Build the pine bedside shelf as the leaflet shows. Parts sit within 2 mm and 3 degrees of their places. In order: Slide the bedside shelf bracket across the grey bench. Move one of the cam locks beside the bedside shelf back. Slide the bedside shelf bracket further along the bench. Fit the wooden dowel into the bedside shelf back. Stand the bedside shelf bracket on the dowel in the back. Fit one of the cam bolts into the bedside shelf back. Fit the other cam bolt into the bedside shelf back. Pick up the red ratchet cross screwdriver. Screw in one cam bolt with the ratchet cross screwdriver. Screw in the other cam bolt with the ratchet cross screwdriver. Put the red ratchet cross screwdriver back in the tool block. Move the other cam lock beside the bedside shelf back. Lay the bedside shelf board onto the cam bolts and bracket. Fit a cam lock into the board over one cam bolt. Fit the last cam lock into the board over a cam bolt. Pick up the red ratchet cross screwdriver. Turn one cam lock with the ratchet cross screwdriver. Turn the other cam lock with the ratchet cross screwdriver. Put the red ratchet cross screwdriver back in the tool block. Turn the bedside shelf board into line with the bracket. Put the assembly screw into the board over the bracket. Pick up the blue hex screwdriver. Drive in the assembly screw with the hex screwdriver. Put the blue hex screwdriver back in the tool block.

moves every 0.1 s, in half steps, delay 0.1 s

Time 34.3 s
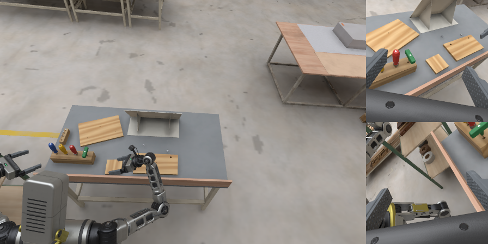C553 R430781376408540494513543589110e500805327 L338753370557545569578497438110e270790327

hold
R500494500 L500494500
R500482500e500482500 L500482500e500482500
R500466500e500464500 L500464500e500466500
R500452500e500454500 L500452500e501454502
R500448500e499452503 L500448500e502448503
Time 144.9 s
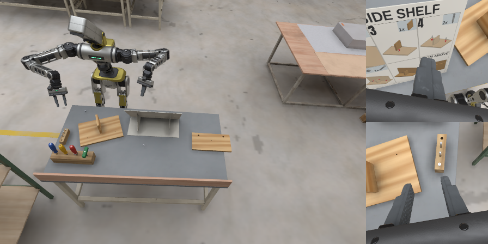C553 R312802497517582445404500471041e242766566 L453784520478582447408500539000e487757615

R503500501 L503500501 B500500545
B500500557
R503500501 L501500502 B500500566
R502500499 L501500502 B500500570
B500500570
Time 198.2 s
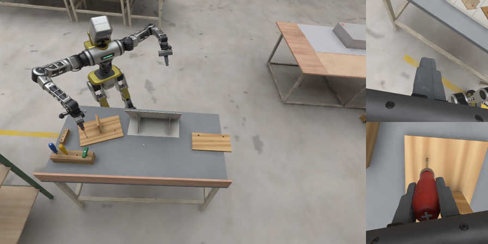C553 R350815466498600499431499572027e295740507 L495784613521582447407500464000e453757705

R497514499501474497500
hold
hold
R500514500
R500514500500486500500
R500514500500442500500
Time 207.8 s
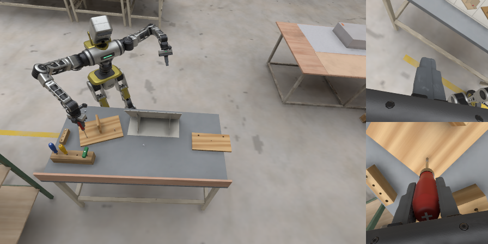C553 R350816466499600501595501470027e299734508 L495784613521582447407500464000e453757705

R500518500499560498500
R500518500499560498500
R497518499501560497500
R497520499501562497500
R499520498501558497500
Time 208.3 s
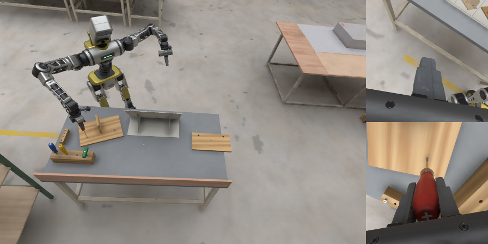C553 R350816466500600501569500427027e300731508 L495784613521582447407500464000e453757705

R500522500501546497500
R498524501501530497500
R498522501501522497500
R498522501502520499500
R498522501502520499500
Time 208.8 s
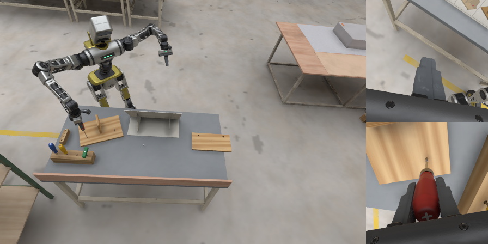C553 R350816466500600500539500408027e301730508 L495784613521582446407500464000e453757705

R498522501501522497500
R498522501501534497500
R497522499501548497500
R499522498501556497500
R500522500501556497500
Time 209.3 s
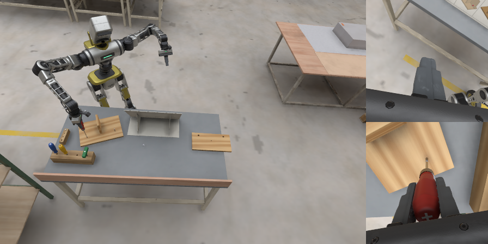C553 R350816466500600500512500401027e302728509 L495784613521582446407500464000e453757705

R500522500501556497500
R498522501501554497500
R498522501501534497500
hold
hold
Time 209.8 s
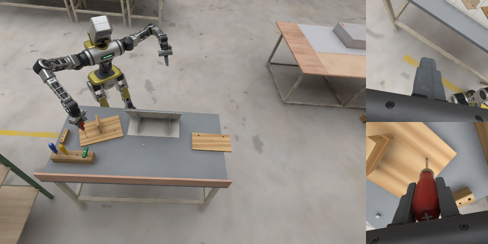C553 R350816466500600499468499405027e305726509 L495784613521582446407500464000e453757705

R500522500501456497500
R500520500502410499500
R498520501502390499500
R498520501502386496500
R498518501502386496500
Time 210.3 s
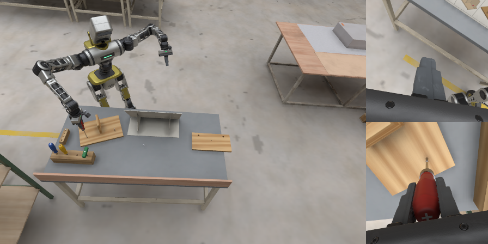C553 R350816466500600500520500402027e302729508 L495784613521582447407500464000e453757705

R498518501501388497500
R498514501502388499500
R498512501502386499500
R497510499502386499500
R497510499502400499500
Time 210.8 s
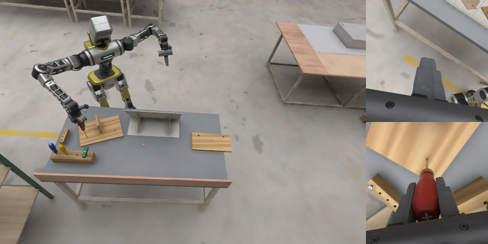C553 R350816466500600501595501469027e298734507 L495784613521582447407500464000e453757705

R497512499501462497500
R500514500499526498500
R500516500500534500500
R500516500500516500500
hold
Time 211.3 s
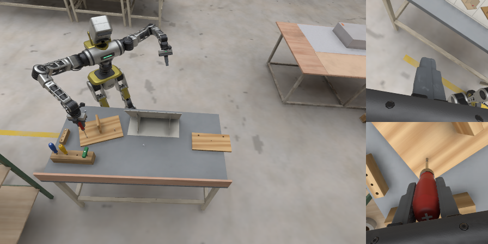C553 R350816466499600501600501494027e298735507 L495784613521582446407500464000e453757705

hold
R497516499501504497500
R497516499501510497500
R499516498502528499500
R500516500500546500500
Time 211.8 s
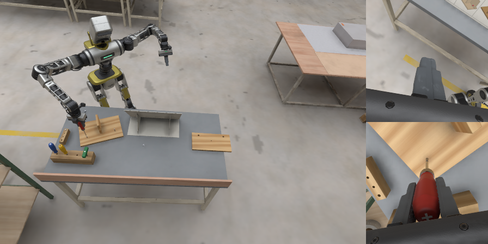C553 R350816466500600501599500490027e298735507 L495784613521582447407500464000e453757705

R500518500499556498500
R499502498502484499500
hold
hold
hold
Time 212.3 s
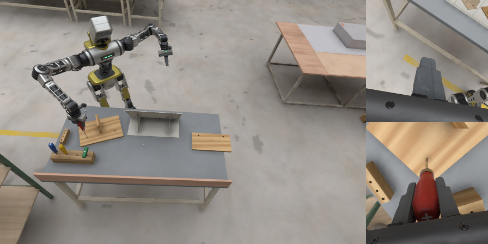C553 R350816466500600502599501483027e298735507 L495784613521582447407500464000e453757705

hold
R502496499500502500500
R500490500
R500486500
R500486500
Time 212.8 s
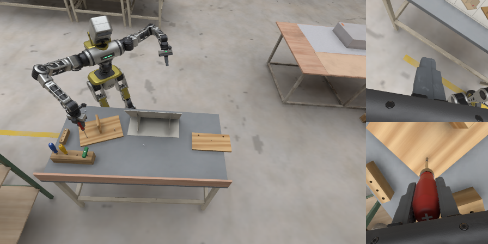C553 R350815466499600502598501482027e298735507 L495784613521582447407500464000e453757705

R500480500500496500500
R500474500500492500500
R496480500500482500500
R491490501500468500500
R488494500500454500500
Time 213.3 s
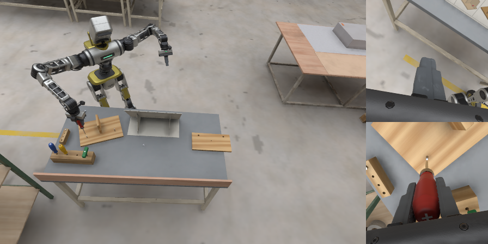C553 R350810466500600501599501489027e297734509 L495784613521582447407500464000e453757705

R486494500500444500500
R484494501500436500500
R482494502500432500500
R482492502501430502500
R482492502501430502500
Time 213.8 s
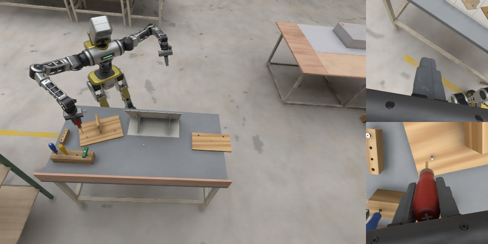C553 R346809466499600501591500541027e292736510 L495784613521582447407500464000e453757705

R484494501500430500500
R484494501500430500500
R482492502500430500500
R482492502500430500500
R482492502500430500500
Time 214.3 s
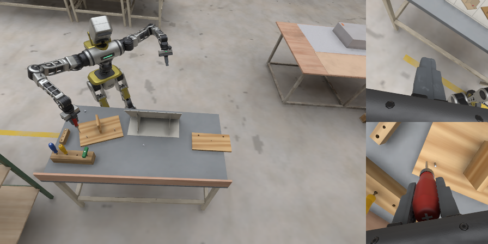C553 R341807466498600500547501588027e287739511 L495784613521582447407500464000e453757705

R482494502500432500500
R484494501500438500500
R487494501501444502500
R491496501501456502500
R493498500500470500500
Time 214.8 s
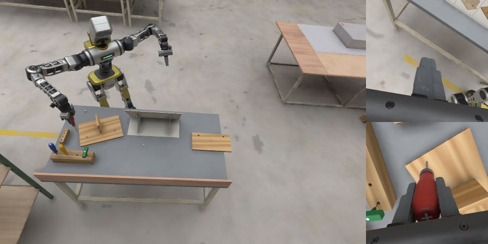C553 R337805467499600499489500599027e283743513 L495784613521582447407500464000e453757705

R496498500500484500500
hold
hold
hold
B500500501
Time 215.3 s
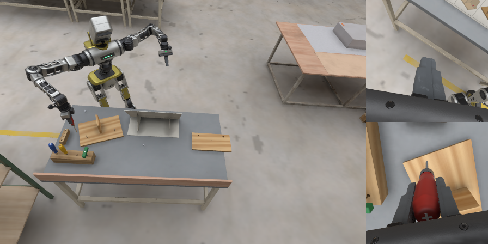C553 R336805467498600499475500597027e282744514 L495784613521582447407500464000e453757705

B500500508
B500500522
L501500502 B500500538
R503500501500498500500 B500500552
L499500503 B500500562
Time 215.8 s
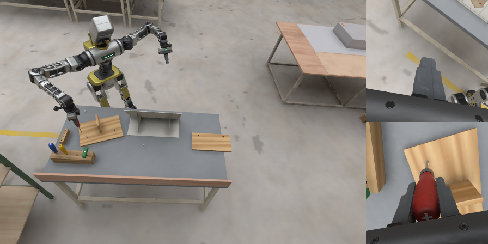C553 R348805465498600499467500594027e288744509 L495784624525582449410500456000e448757711

R502498499 L499500503 B500500569
R502498499 B500500571
B500500569
B500500563
R498500501 B500500554
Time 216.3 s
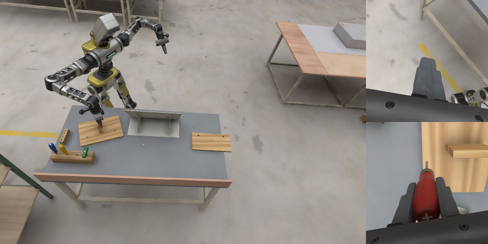C553 R388805467499600499444500583027e318743495 L489784659537582457424500435000e421757730

B500500542
B500500527
R497500499 L501500497
R496500498 L502500496
L501500497
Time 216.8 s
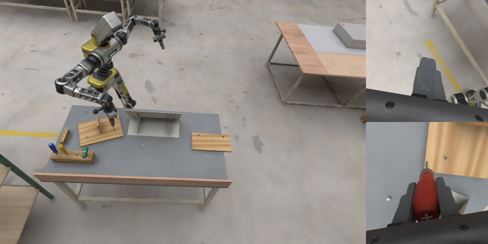C553 R404805472499600499435500576027e335743491 L483784672542582461432500427000e405757738

hold
hold
R499500503500488500500
R497502507500476500500
R496502512500464500500
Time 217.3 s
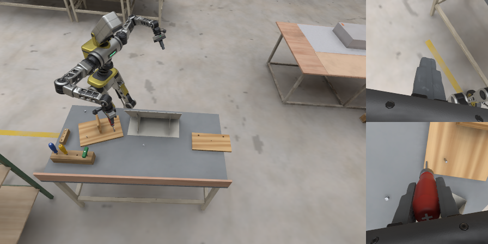C553 R403805472499600499431500572027e334744491 L484784672542582461431500427000e406757737

R495502515500452500500
R494502518500442500500
R493504519501436502500
R492504521501434502500
R494504520500434500500
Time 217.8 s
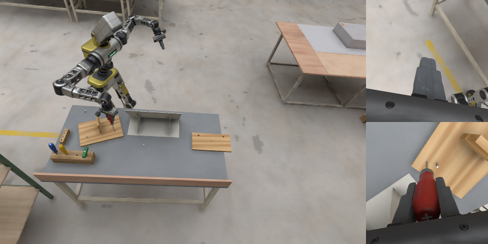C553 R401806476499600499404500530027e331747491 L484784672542582461431500427000e406757737

R494504520500436500500
R493504519502434499500
R493504519502434499500
R494504520500434500500
R494502520501438502500
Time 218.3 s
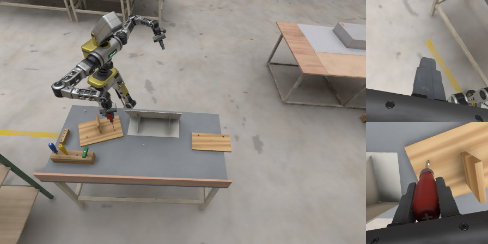C553 R400807481501600499405501469027e328752491 L484784672542582461431500427000e406757737

R494502518501444502500
R495502515500454500500
R495504510500464500500
R497512507500476500500
R498518504500488500500
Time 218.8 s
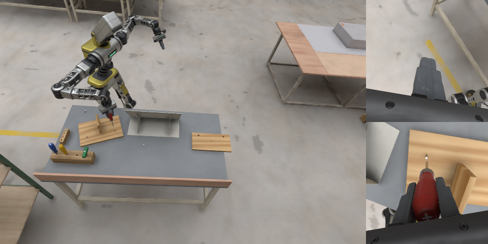C553 R398808485501600499428500431027e326755491 L484784672542582461431500427000e406757737

R499512503
R500504500
hold
hold
R502500499500490500500
R502502499500480500500
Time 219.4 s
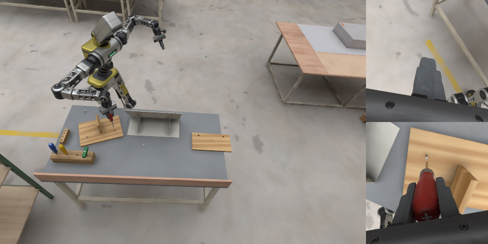C553 R398810486501600499430500429027e326757491 L484784672542582461431500427000e406757737

R503504498500470500500
R503506498500462500500
R503506498501458502500
R503504498501460502500
R503502498500468500500
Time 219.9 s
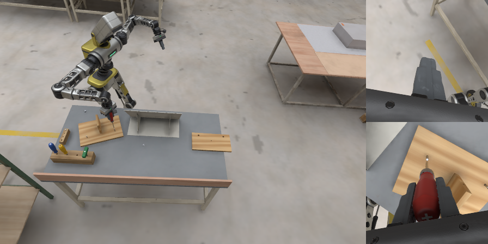C553 R399812485500600500453500412027e327755491 L484784672542582461431500427000e406757737

R503504498500476500500
R502508499
R500510500500496500500
R500510500500498500500
R500512500
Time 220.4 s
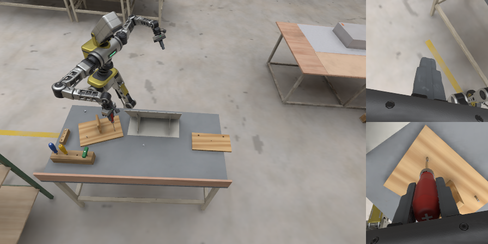C553 R399813485500600500470500404027e327753491 L484784672542582461431500427000e406757737

hold
hold
hold
R499506498502548499500e497512499
R499508498502598499500
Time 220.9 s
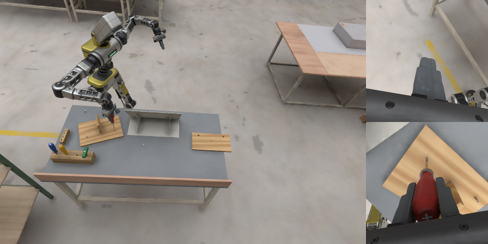C553 R399814485500600500471500404027e328753491 L484784672542582461431500427000e406757737

R497508499500618500500
R497508499500620500500
R497508499500620500500
R497508499500622500500
R498510501500622500500
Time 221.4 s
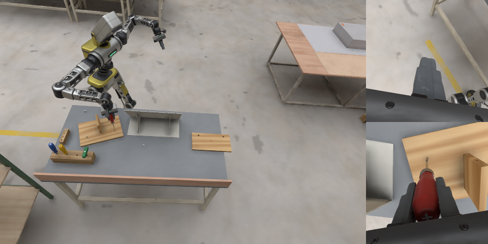C553 R399814484500600500404500472027e328754491 L484784672542582461431500427000e406757737

R498510501502620499500
R498510501502620499500
R498510501500622500500e494514499
R498510501500622500500e496514500
R498510501502620499500
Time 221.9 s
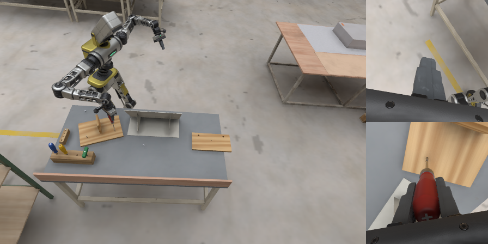C553 R399814485500600500432500573027e327754491 L483784672542582461432500427000e406757737

R498512501501620497500
R499512503500622500500
R501512502500622500500
R500512500502620499500
R500512500501620497500
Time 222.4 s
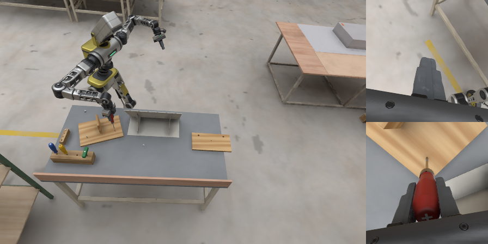C553 R399814485500600499534501594027e327754491 L483784672542582461432500427000e406757737

R500512500501622497500
R500514500502622499500
R502514499502622499500
R502514499502620499500
R502514499502620499500e502506499
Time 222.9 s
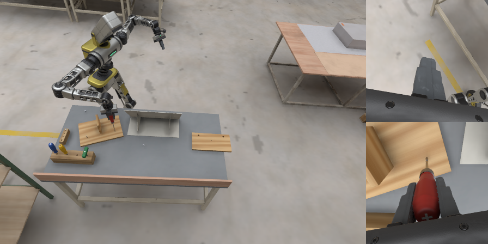C553 R399815485500600500599500513027e328753491 L483784672542582461431500427000e406757737

R502514499500622500500e499512498
R500514500499622498500e500508500
R499514498501622497500
R501516497501614497500
R501516497502572499500
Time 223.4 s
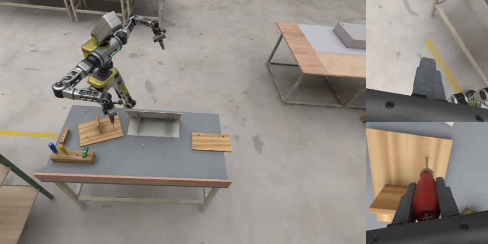C553 R399815485500600499557499418027e328753491 L484784672542582461431500427000e406756737

R499514498502528499500
hold
hold
R500514500
hold
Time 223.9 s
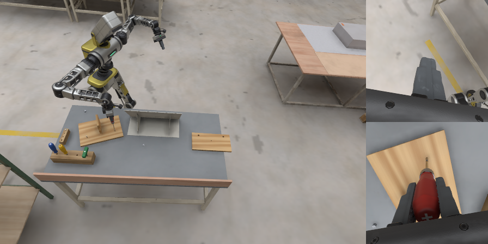C553 R399815485500600500529500404027e328753491 L483784672542582461431500427000e406756737

R500514500502494499500
R498514501502454499500
R498514501502410499500
R498514501502388499500
R498514501502382499500
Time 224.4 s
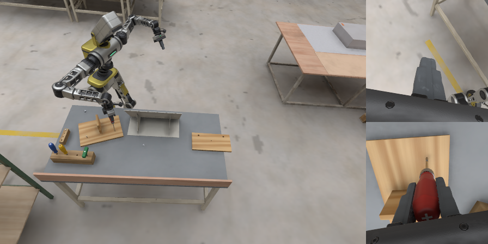C553 R399815485500600500559500419027e328753491 L483784672542582461432500427000e406756737

R498514501500382500500
R498514501500382500500
R497514499502382499500
R497514499502382499500e496518500
R497514499502382499500e496516500
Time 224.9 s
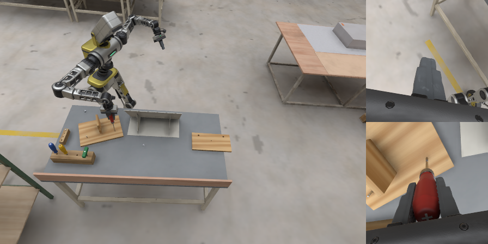C553 R399815485500600499599500515027e328753491 L483784672542582461431500427000e406756737

R497514499500380500500e496514500
R499514498502380499500e500510500
R498514497503382501500
R498514497502382499500
R499514498500382500500
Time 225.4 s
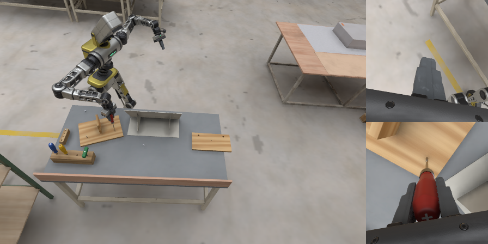C553 R399815485500600500532500595027e327755491 L483784672542582461431500427000e406757737

R499514498500382500500
R501514497500382500500
R501514497502382499500
R501514497502382499500
R501512497500382500500
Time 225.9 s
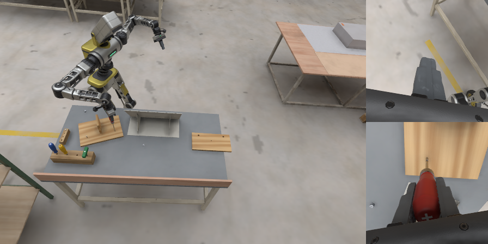C553 R399815485500600500431500572027e327754491 L483784672542582461431500427000e406757737

R502512499500380500500
R502512499500380500500e499510498
R502512499500382500500e502510499
R502512499502382499500
R500512500502382499500
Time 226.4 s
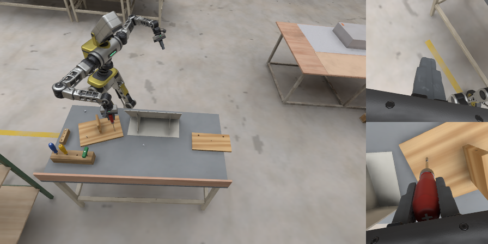C553 R399815485499600500404499471027e328754491 L484784672542582461431500427000e406757737

R500512500502382499500
R501512502500398500500
R500512500500478500500
R499512498502566499500
R499512498501610497500
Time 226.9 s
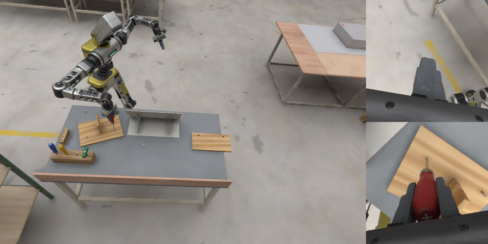C553 R399815485499600499454499411027e328753491 L483784672542582461431500427000e406757737

R497512499499618498500
R497512499500620500500
R497512499502622499500
R497512499501622497500
R498514501499620498500
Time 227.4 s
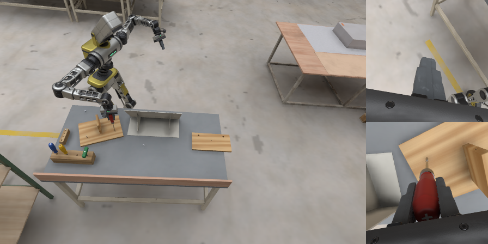C553 R399815485500600500400500495027e328753491 L484784672542582461432500427000e406757737

R498514501500620500500e497510499
R498514501502622499500
R498514501502622499500
R498514501502622499500
R498514501502622499500
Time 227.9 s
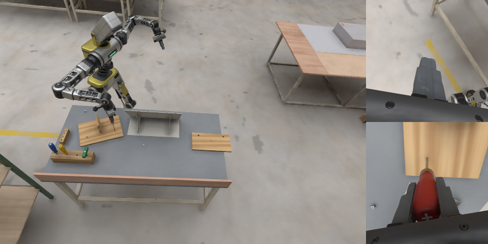C553 R399815485500600500450500586027e327754491 L483784672542582461431500427000e406757737

R500514500501620497500
R501514502501620497500
R501514502502622499500
R501514502502622499500
R500514500502622499500
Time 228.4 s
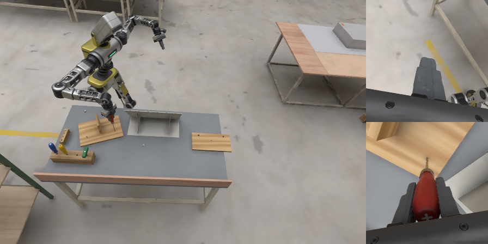C553 R399815485500600499553501584027e327754491 L483784672542582461431500427000e406757737

R502514499501620497500e497510499
R502514499501620497500e500510500
R502514499502622499500e502506499
R502514499502622499500
R502514499501622497500
